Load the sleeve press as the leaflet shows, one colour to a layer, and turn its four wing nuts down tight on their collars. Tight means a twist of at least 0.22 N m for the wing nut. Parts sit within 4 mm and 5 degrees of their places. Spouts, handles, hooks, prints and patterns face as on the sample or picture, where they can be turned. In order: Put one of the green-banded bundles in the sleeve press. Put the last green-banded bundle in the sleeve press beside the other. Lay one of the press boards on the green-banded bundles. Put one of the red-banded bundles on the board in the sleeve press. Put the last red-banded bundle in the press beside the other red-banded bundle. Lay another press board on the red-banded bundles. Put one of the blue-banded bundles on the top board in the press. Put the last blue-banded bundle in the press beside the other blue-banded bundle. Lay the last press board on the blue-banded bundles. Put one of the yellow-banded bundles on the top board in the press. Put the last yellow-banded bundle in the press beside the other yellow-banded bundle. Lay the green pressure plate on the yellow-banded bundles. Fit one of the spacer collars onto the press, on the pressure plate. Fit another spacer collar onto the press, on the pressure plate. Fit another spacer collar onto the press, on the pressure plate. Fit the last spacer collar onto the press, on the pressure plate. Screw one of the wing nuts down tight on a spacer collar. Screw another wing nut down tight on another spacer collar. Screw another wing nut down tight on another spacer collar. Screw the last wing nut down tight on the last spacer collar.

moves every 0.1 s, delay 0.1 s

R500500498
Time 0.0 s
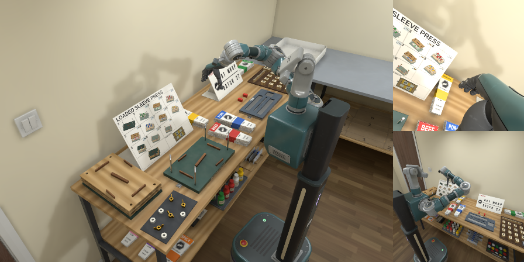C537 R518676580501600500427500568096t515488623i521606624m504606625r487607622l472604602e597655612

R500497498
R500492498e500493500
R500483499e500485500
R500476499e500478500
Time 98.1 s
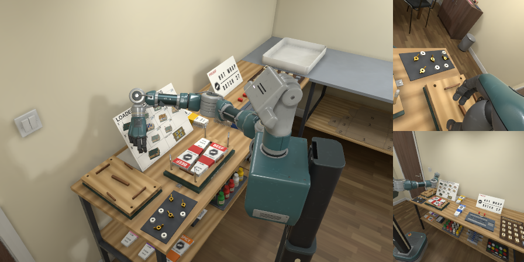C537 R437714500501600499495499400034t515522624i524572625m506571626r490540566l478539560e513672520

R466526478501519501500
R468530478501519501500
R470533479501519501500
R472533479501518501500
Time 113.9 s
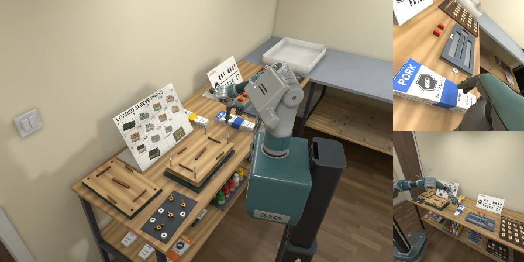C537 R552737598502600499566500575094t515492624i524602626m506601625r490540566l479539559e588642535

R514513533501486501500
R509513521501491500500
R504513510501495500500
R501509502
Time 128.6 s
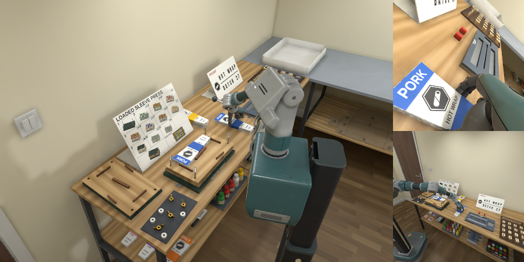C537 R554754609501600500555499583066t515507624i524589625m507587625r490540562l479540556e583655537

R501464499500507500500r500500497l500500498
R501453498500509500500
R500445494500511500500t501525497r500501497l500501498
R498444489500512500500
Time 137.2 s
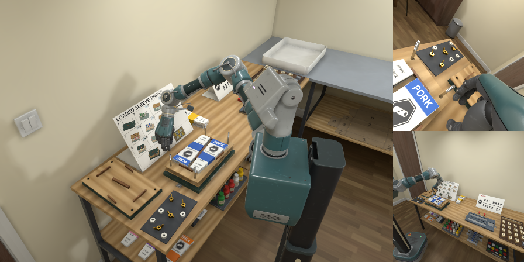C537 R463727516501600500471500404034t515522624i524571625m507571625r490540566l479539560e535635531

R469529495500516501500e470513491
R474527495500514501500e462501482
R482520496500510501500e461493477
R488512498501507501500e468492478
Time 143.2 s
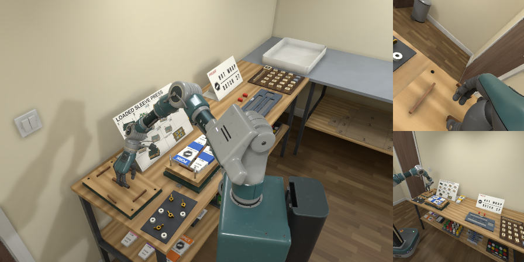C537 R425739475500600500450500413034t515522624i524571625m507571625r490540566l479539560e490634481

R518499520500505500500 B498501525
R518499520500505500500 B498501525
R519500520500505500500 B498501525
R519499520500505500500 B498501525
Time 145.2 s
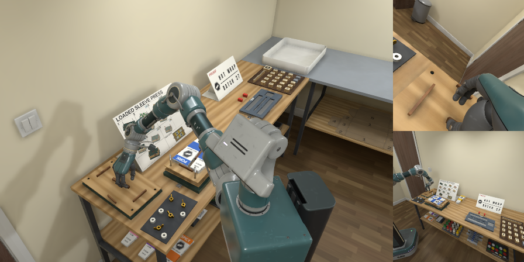C537 R424739474500600500450500413034t515522624i524571625m507571625r490540566l479539560e488634479

R503499502 B500500502
hold
hold
hold
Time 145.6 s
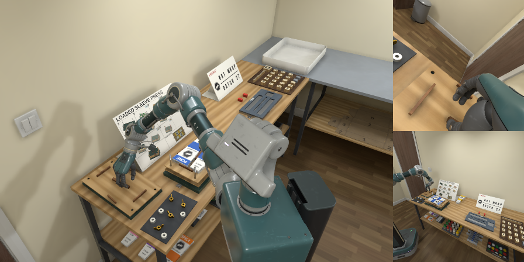C537 R424739475501600499450500414034t515522624i524571625m507571625r490540566l479539560e488634479

hold
Re505506504
Re512514510
Re518518513
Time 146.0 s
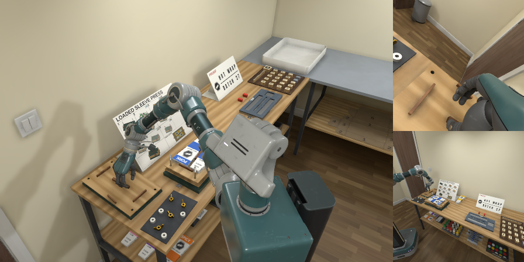C537 R424739475501600500450500413034t515522624i524571625m507571625r490540566l479539560e491636480

Re519521513
Re519522512
Re518524511
Re518525510
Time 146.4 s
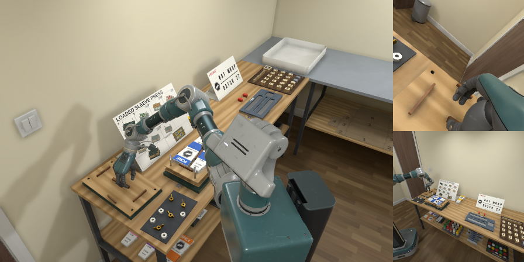C537 R424739475500600500450500414034t515522624i524571625m507571625r490540566l479539560e498644485

R502499498e518528509
Re515527507
hold
hold
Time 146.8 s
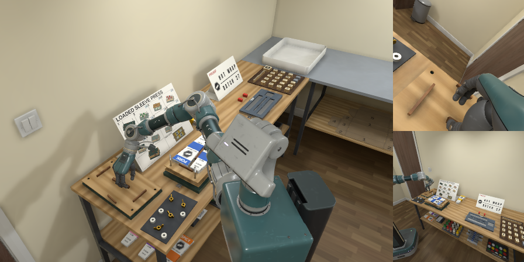C537 R424739475500600499450500414034t515522624i524571625m507571625r490540566l479539560e504652488

hold
hold
hold
R503499500
R503499501
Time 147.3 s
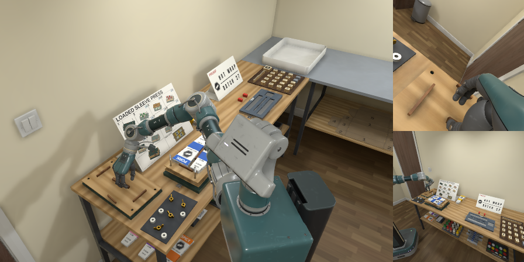C537 R424739475501600500450500414034t515522624i524571625m507571625r490540566l479539560e504652488

R502498502500501500500e503506501
R503498504e505507501
R503499505500501501500e506508501
R504500506500502501500e506509501
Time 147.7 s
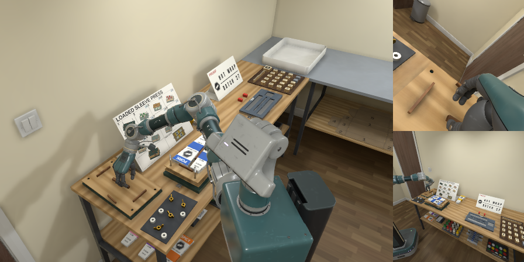C537 R424739477501600499449500414034t515522624i524571625m507571625r490540566l479539560e505653488

R503500507e505507501
R503500507500502500500e503509500
R503501507499502500500e502510500
R502501506499502500500e503511501
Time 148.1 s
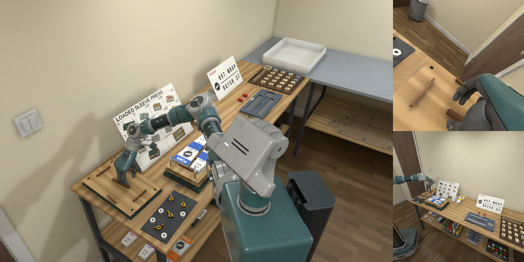C537 R425740480500600499446499416034t515522624i524571625m507571625r490540566l479539560e506655489

R502502506e501511500
R500501505499501500500
R501503504499501500500
R499502503
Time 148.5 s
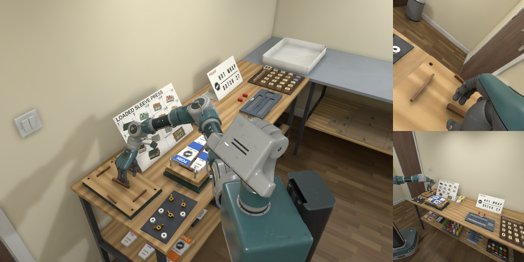C537 R425741483500600497445498417034t515522624i524571625m507571625r490540566l479539560e507658489

R498501502500501500500e498513500
R497501500e497512499
R495500499499500500500e494510499
R495501499e492508498
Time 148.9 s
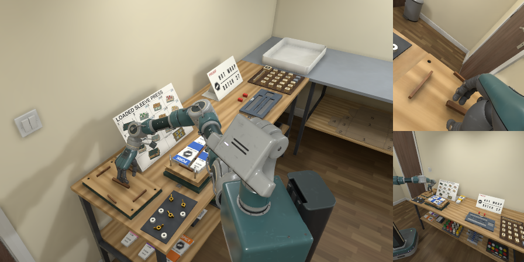C537 R423742484500600497444497417034t515522624i524571625m507571625r490540566l479539560e506662488

R493499499500499500500e491507498
R492497499e490505498
R492497498501498500500e490505497
R492495498e490505497
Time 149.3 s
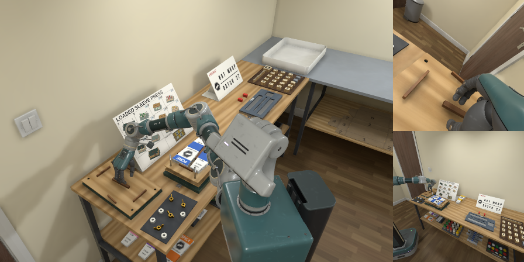C537 R421742484501600496444497417034t515522624i524571625m507571625r490540566l479539560e503663487

R492495498501498501500e488503498
R492494500e490501497
R492493500501499501500e491501497
R494494500502499500500e490499498
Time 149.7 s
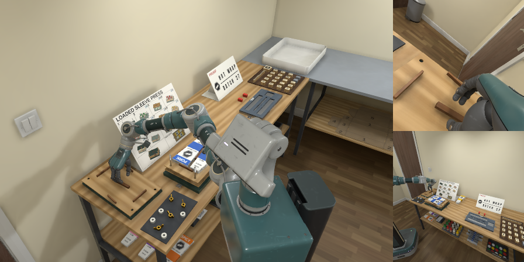C537 R417740484500600497446498416034t515522624i524571625m507571625r490540566l479539560e499664486

R494494499502499500500
R494493499502499500500
R496494500501499500500
R497495500501499500500
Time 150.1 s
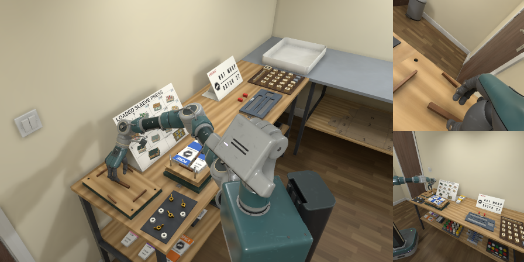C537 R414739484500600500447500415034t515522624i524571625m507571625r490540566l479539560e497663486

R498496500
R499497499
hold
hold
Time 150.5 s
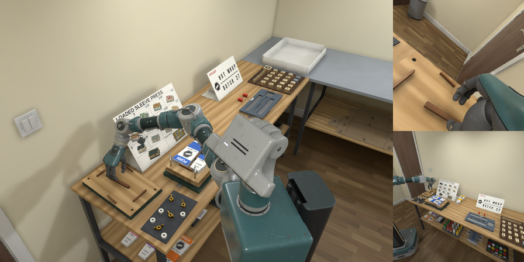C537 R413737485500600500448500415034t515522624i524571625m507571625r490540566l479539560e496663485

hold
R501499498
R500499496 B500500498
R498499494500499501500 B500500495
R496499492500498501500e491499498 B501499493
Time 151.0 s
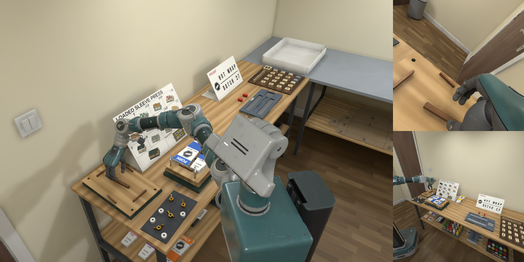C537 R413737484500600500448500415034t515522624i524571625m507571625r490540566l479539560e497664485

R495499490500498500500 B501499491
R493498488500498500500 B501499489
R492499486501497500500 B501500487
R491498484501497500500 B501499485
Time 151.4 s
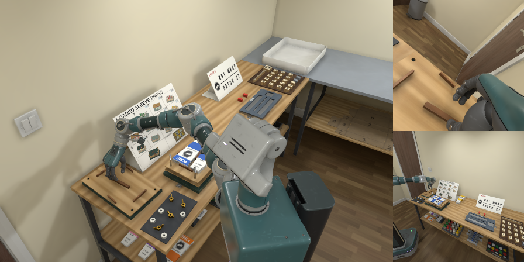C537 R413737484500600500448500414034t515522624i524571625m507571625r490540566l479539560e497663486

R489498482500497500500 B501499484
R488499481500496500500 B502499482
R487500479500496500500 B502499480
R486499477500496500500 B502498479
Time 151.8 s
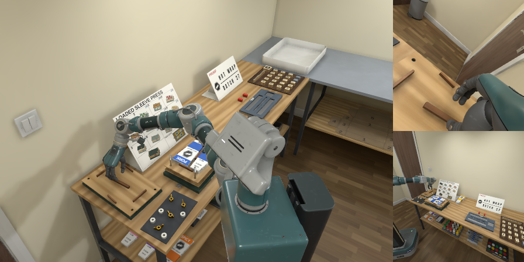C537 R413737484500600501448501414034t515522624i524571625m507571625r490540566l479539560e497664487

R486499476500496500500 B502498478
R486498476500495501500 B502498477
R485499475500495501500 B502499475
R484499474500495500500 B502499475
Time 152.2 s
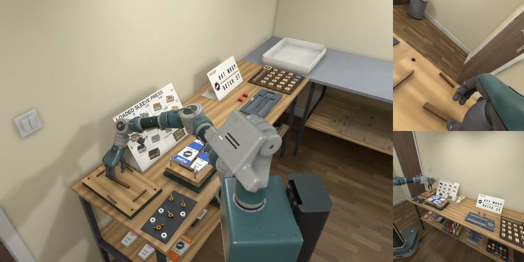C537 R413737484500600500448500414034t515522624i524571625m507571625r490540566l479539560e498665488

R483499473500495500500 B502499475
R483498473500495500500 B502498475
R483499474500495500500 B502498475
R484499474500495500500 B503498474
